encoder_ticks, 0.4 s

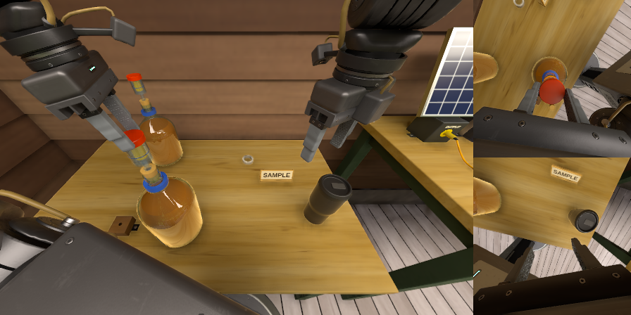R joints 144 7 -101 104 -71 50 -39, 396 -38 1135, 1 0 -100, 77 -64 1, 70. L joints 13 134 37 138 -54 59 124, 272 301 1156, 12 -15 -98, -80 -60 0, 45. Torso joints 628. Base. Camera 127 30 1328, 66 26 -70, 37 -93 0
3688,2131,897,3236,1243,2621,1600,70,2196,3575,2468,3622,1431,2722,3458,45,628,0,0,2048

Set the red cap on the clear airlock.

3688,2132,896,3235,1244,2621,1599,70,2195,3575,2467,3623,1431,2720,3458,35,628,0,0,2048
